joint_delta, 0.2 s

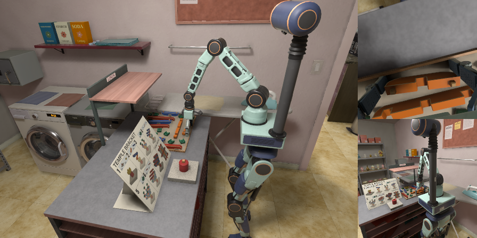R joints 17 40 5 118 -8 21 -6, 444 -88 7, 2 0 -100, -2 100 0, 138. Torso joints 431. Base. Camera 182 1160 844, 22 -84 -50, -97 -24 -3

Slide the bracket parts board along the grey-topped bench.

R510477496565495466493500 B500500500
